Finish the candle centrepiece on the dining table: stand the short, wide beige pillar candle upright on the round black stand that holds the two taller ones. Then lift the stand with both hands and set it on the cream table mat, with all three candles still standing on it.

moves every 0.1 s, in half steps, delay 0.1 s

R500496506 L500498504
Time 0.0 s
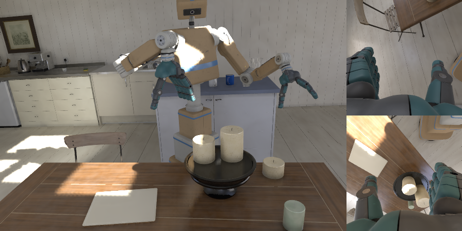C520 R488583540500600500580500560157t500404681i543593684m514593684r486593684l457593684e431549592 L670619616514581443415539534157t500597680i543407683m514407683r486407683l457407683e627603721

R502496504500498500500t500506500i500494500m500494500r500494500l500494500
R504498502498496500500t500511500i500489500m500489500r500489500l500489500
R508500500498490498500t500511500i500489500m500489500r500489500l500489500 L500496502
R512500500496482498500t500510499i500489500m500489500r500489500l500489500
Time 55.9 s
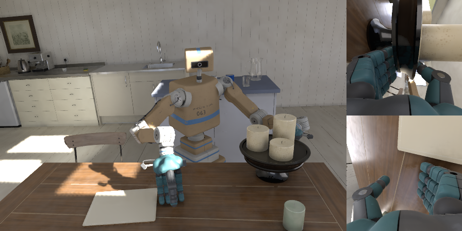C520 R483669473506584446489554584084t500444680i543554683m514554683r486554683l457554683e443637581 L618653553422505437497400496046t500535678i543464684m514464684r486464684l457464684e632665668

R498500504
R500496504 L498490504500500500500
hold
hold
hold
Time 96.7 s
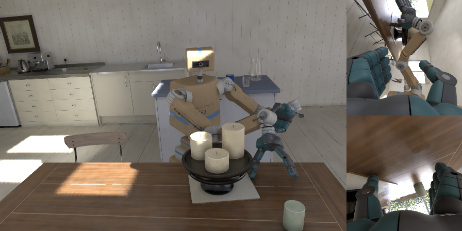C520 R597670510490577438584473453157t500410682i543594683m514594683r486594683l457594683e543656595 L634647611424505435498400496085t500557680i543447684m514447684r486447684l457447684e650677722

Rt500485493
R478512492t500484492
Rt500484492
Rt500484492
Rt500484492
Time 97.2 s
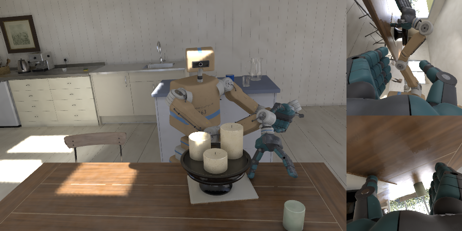C520 R597670510490577437585473454157t500406681i543594683m514594683r486594683l457594683e542656595 L634647611424505435498400496085t500557680i543447684m514447684r486447684l457447684e650677722

R476512494t500484491
R474512494
R468510495
R462512493
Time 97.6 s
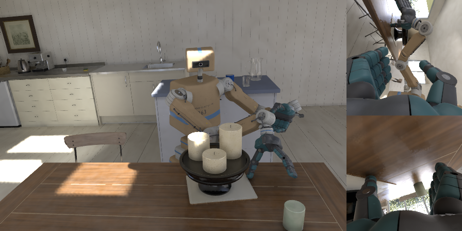C520 R596670509491577437585473454157t500404680i543594683m514594683r486594683l457594683e541657594 L634647611424505435498400496085t500557680i543447684m514447684r486447684l457447684e650677722

R456512489
R452512489
R446512489t500489494
R444510487t500490495
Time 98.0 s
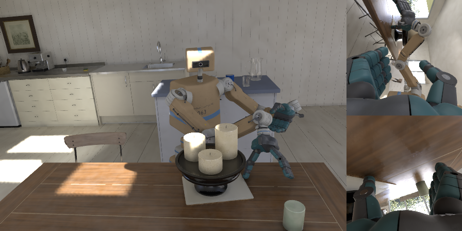C520 R591670509490577437584473454157t500400678i543594683m514594683r486594683l457594683e538659593 L634647611424505435497400496085t500557680i543447684m514447684r486447684l457447684e650677722

R442510485t500491495
R444510485t500493496
R446510487t500495497
R446512487t500496498
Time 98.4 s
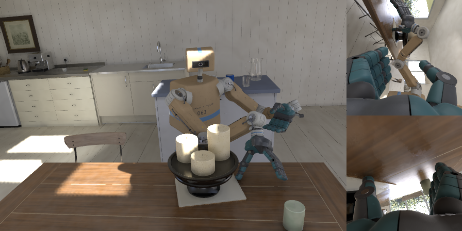C520 R582670507490577437584473453157t500398678i543594683m514594683r486594683l457594683e532663591 L634647611424505435497400496085t500557680i543447684m514447684r486447684l457447684e650677722

R444512485t500497498
R442512485t500498499
R444512485t500498499
R444512485
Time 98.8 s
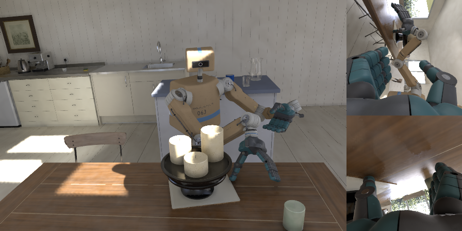C520 R575670505489577438584473453157t500400679i543594683m514594683r486594683l457594683e526665589 L634647611424505435498400496085t500557680i543447684m514447684r486447684l457447684e650677722

R444512485t500497499
R444512485
R444512485t500496498
R444512485
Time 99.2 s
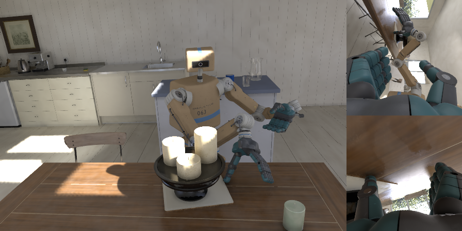C520 R565670503489577438584474453157t500404681i543594683m514594683r486594683l457594683e518667586 L634647611424505435498400496085t500557680i543447684m514447684r486447684l457447684e650677722

R444512485
R444512485
R444512485
R444512487
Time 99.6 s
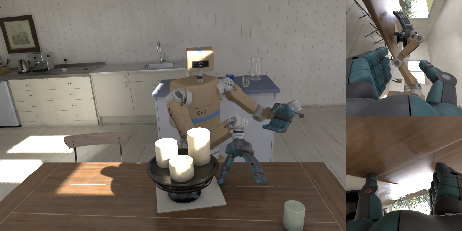C520 R557670502489577438584474453157t500405681i543594683m514594683r486594683l457594683e510668584 L634647611424505435498400496085t500557680i543447684m514447684r486447684l457447684e650677722

R446512487t500493496
R450512487
R456512489
R460512491t500492495
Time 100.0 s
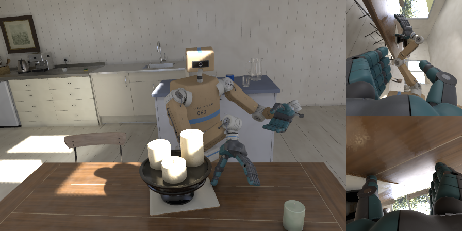C520 R550670500489577438584474453157t500406681i543594683m514594683r486594683l457594683e503668583 L634647611424505435498400496085t500557680i543447684m514447684r486447684l457447684e650677722

R468512491t500491495
R474510492t500490495
R478510492
Rt500489495
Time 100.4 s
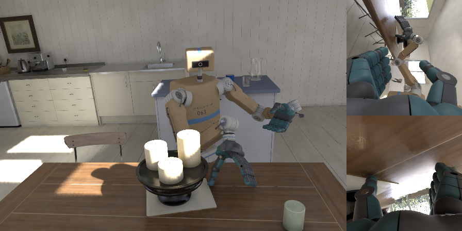C520 R548670500489577438584474453157t500406681i543594683m514594683r486594683l457594683e501668582 L634647611424505435498400496085t500557680i543447684m514447684r486447684l457447684e650677722

hold
Rt500489494
hold
R484510496
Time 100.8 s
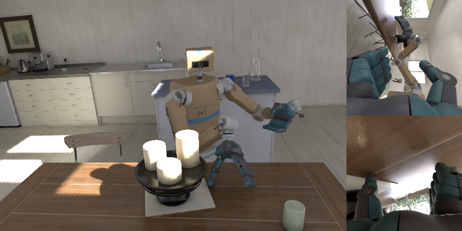C520 R547670499490577437585474454157t500403680i543594683m514594683r486594683l457594683e501668582 L634647611424505435497400496085t500557680i543447684m514447684r486447684l457447684e650677722

R482510494
R476510490 L496496500
R470510485
R462512477
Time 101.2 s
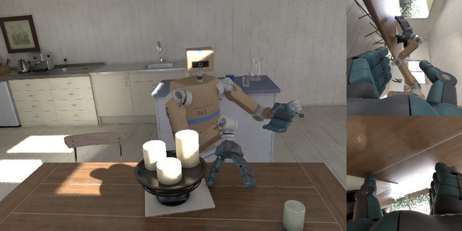C520 R546670499490577437584473453157t500403680i543594683m514594683r486594683l457594683e500667582 L634647611424505435498400496085t500557680i543447684m514447684r486447684l457447684e650677722

R456512473
R451510471t500494497
R451510471
R451510471t500496498
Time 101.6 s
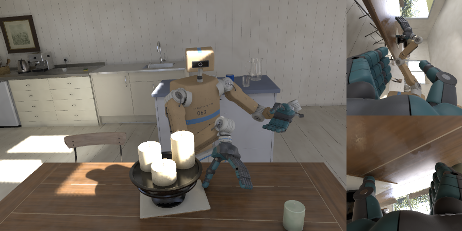C520 R540670494489578438584474452157t500399678i543594683m514594683r486594683l457594683e494665579 L634647611424505435497400496085t500557680i543447684m514447684r486447684l457447684e650677722

R449510471t500498499
R450510473t500499500
R450510473t500500501
R450512475t500501501
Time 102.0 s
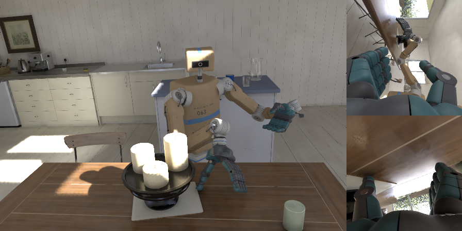C520 R533670490489578438584474452157t500399678i543594683m514594683r486594683l457594683e488662578 L634647611424505435498400496085t500557680i543447684m514447684r486447684l457447684e650677722

R448512477t500502501
R446512477
R446512479t500501500
R446512479
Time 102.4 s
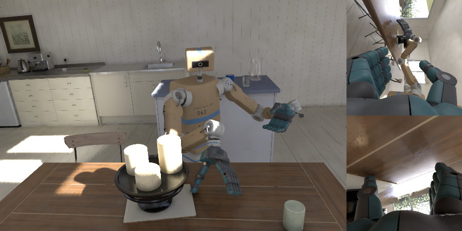C520 R527670487488578438584474452157t500403680i543594683m514594683r486594683l457594683e482661577 L634647611424505435498400496085t500557680i543447684m514447684r486447684l457447684e650677722

R446512481t500499499
R448512483t500497499
R454512487
R462512489t500494497
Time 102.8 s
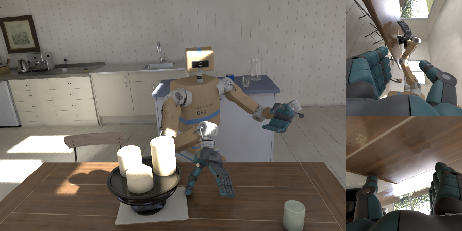C520 R518669484489578438584474452157t500408682i543594683m514594683r486594683l457594683e474658577 L634647611424505435498400496085t500557680i543447684m514447684r486447684l457447684e650677722

R468512493t500492496
hold
Rt500489495
Rt500488494
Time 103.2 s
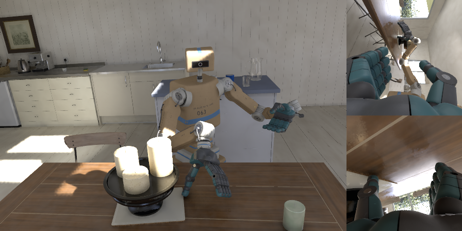C520 R516669483489578438584474453157t500409683i543594683m514594683r486594683l457594683e472657577 L634647611424505435498400496085t500557680i543447684m514447684r486447684l457447684e650677722

Rt500488494
Rt500487493
R482512494t500486493
R486512496
R496512494t500486492
R508512490t500486492
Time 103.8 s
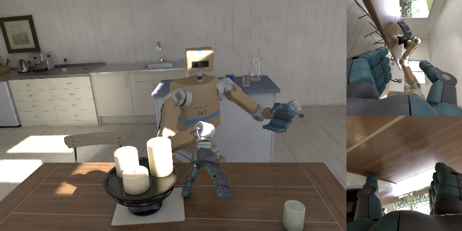C520 R517669483490577437584474453157t500405681i543594683m514594683r486594683l457594683e473658577 L634647611424505435497400496085t500557680i543447684m514447684r486447684l457447684e650677722

R514512482
R513508472
R507506464t500496498
R499502464t500500501
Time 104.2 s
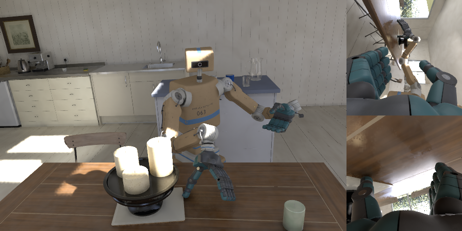C520 R520671477490577438585474454157t500394675i543594683m514594683r486594683l457594683e479657575 L633647611424505435497400496085t500557680i543447684m514447684r486447684l457447684e650677722

R497498470t500503502
R494498480t500505503
R494498490t500507504
Rt500508504
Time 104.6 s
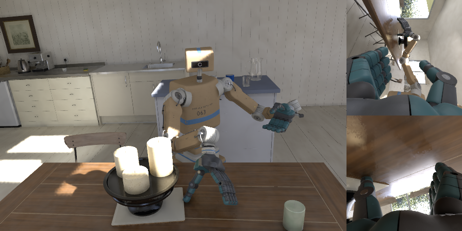C520 R520671472490577437585474455157t500396676i543594683m514594683r486594683l457594683e481655574 L633647611424505435497400496085t500557680i543447684m514447684r486447684l457447684e650677723

Rt500508504
Rt500508504
Rt500508504
R500504500t500508504
R500506500t500508504
R500508500t500508504
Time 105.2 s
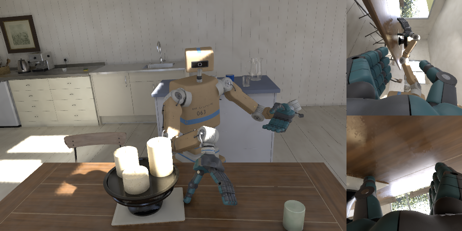C520 R519671472490577437586475455157t500401679i543594683m514594683r486594683l457594683e481655574 L633647611424505435497400496085t500557680i543447684m514447684r486447684l457447684e650677722

R498510500
R494510500t500508504
R488510500
R480510498
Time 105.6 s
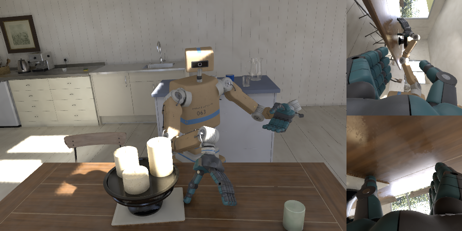C520 R519671472489577437586476455157t500404681i543594683m514594683r486594683l457594683e481655574 L634647611424505435497400496085t500557680i543447684m514447684r486447684l457447684e650677722

R472512498
R464512499t500503501
R454514497
R444516493t500497498
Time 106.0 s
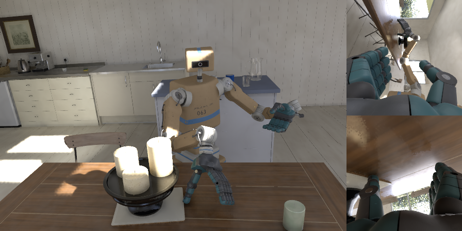C520 R516670473489577438585475454155t500413685i543594683m514594683r486594683l457594683e477654574 L634647611424505435498400496085t500557680i543447684m514447684r486447684l457447684e650677722

R438516493t500492496 L494496498
R438518495t500486494
R438518497t500481492
R440516499t500477490
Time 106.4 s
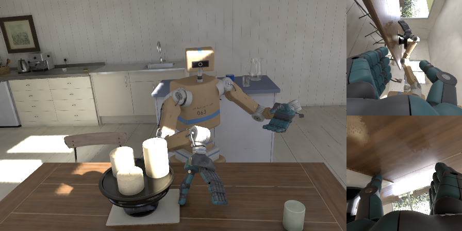C520 R508670473490577437585474454147t500421687i543594683m514594683r486594683l457594683e468653576 L634647611424505435497400496085t500557680i543447684m514447684r486447684l457447684e650677722

R440516499t500474489 L498496502
R440516501t500471487
R440516503t500470486
R440514503t500471485
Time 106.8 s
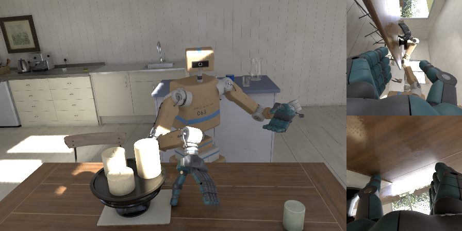C520 R500670472491576436585473456155t500413684i543594683m514594683r486594683l457594683e459650577 L634647611424505435498400496085t500557680i543447684m514447684r486447684l457447684e650677722

R440514503t500473485
R442514503t500475485
R446512503 L496496500
R452512503
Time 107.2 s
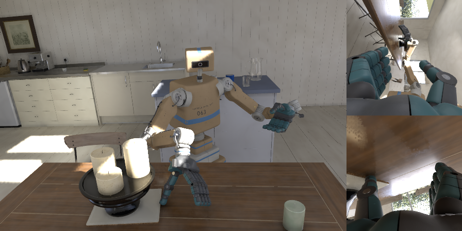C520 R491670473491576436586473456157t500401679i543594683m514594683r486594683l457594683e451647579 L634647611424505435497400496085t500557680i543447684m514447684r486447684l457447684e650677723

R458512503
R466512505t500487491
R472512503t500489493
R476512502t500491494
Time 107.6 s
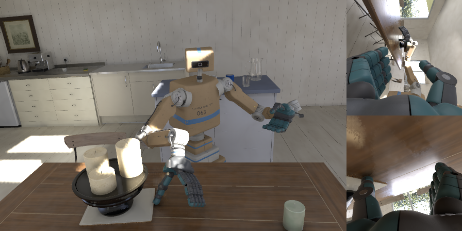C520 R487670473491577436585473456157t500397676i543594683m514594683r486594683l457594683e448646581 L634647611424505435497400496085t500557680i543447684m514447684r486447684l457447684e650677722

Rt500491495
Rt500492495
R480512500t500492496
Rt500493496
R484512500t500493496
R486510500t500494496
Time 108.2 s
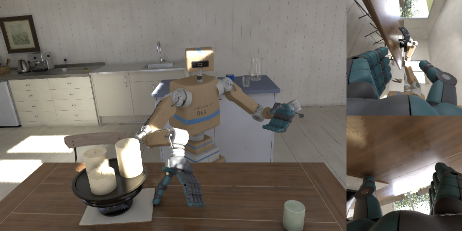C520 R486670473490577437585474454157t500400678i543594683m514594683r486594683l457594683e448646580 L634647611424505435498400496085t500557680i543447684m514447684r486447684l457447684e650677722

R494508500t500494497
R502504500t500494497
R518498502498494496500t500495498
R532490505498492496500t500498499
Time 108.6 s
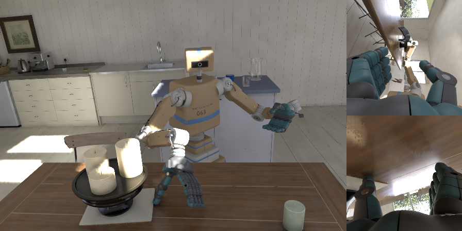C520 R487671473490577437586474455157t500398677i543594683m514594683r486594683l457594683e449646580 L633647611424505435497400496085t500557680i543447684m514447684r486447684l457447684e650677722

R550480511496490496500t500501501
R562472513496490498500t500505503 L502498504
R574466517496486500500t500507504 L502498504
R582464520498484500500t500507503
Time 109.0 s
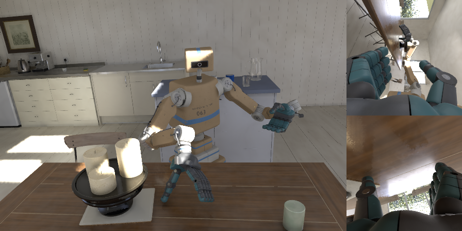C520 R501666475497576435589473464157t500399678i543594683m514594683r486594683l457594683e456649578 L633647611424505435497400496085t500557680i543447684m514447684r486447684l457447684e650677722

R586464526498484498500
R591466530498482498500t500503501
R593466532498484500500
R593468532498486500500 L500498504
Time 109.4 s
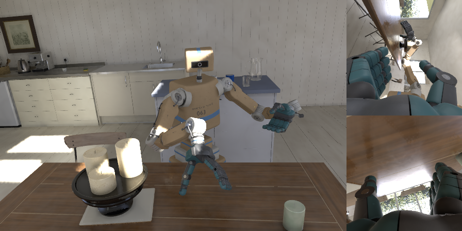C520 R519660480504575434592472474157t500404680i543594683m514594683r486594683l457594683e463651576 L633647611424505435497400496085t500557680i543447684m514447684r486447684l457447684e650677722

R593472534498488500500
R591474536498490500500
R581478537500494498500
R565484533500496498500
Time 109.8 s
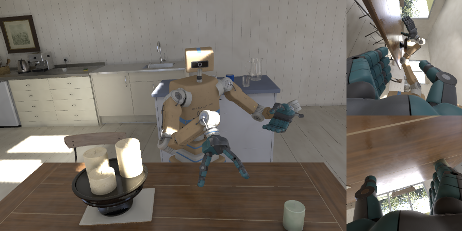C520 R539655487510574434594472482157t500404680i543594683m514594683r486594683l457594683e479654574 L633647611424505435497400496085t500557680i543447684m514447684r486447684l457447684e650677722

R546488523
R528492515
R514496510
R504496504500500500500
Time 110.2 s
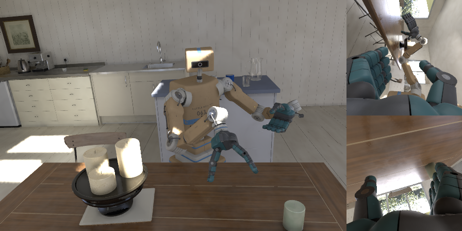C520 R548653491511574434594471483157t500404680i543594683m514594683r486594683l457594683e490657575 L633647611424505435497400496085t500557680i543447684m514447684r486447684l457447684e650677723

hold
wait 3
R498496500
R496498500
R498498500
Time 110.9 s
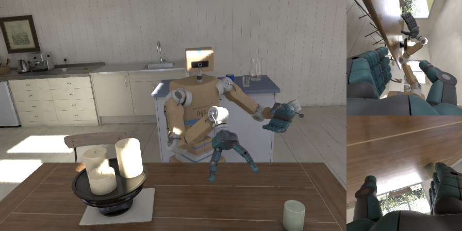C520 R548653491511574434594471483157t500404680i543594683m514594683r486594683l457594683e490656575 L633647611424505435497400496085t500557680i543447684m514447684r486447684l457447684e650677723

hold
hold
hold
hold
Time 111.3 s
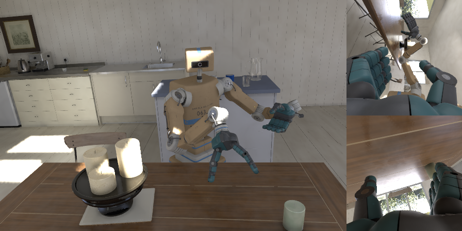C520 R548654491511574434594471483157t500404680i543594683m514594683r486594683l457594683e490656575 L633647611424505435497400496085t500557680i543447684m514447684r486447684l457447684e650677723

hold
hold
R498496502
hold
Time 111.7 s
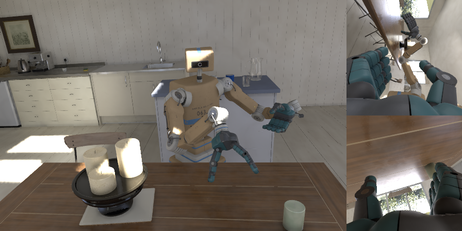C520 R548654491511574434594471483157t500404680i543594683m514594683r486594683l457594683e490656575 L633647611424505435497400496085t500557680i543447684m514447684r486447684l457447684e650677723

hold
hold
hold
hold
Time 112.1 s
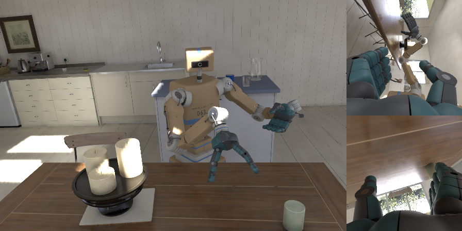C520 R548654491511574434594471483157t500404680i543594683m514594683r486594683l457594683e490656575 L633647611424505435497400496085t500557680i543447684m514447684r486447684l457447684e650677723

done
